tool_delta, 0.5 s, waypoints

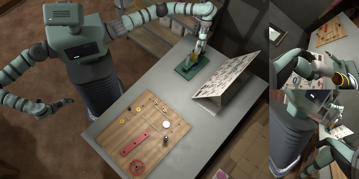R -503 1269 546, -8 96 26, 86 -7 51, 81, tips 13 -10 103, 18 89 104, 3 90 105. L 335 1152 889, 0 100 0, 15 0 99, 32, tips 13 -16 104, 18 -61 105, 3 -61 105. Base. Camera 1447, -5 89 45, 100 6 0

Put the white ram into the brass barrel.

R499500500 L499524515500500495485t501483496i499512497m500506498 B500500500
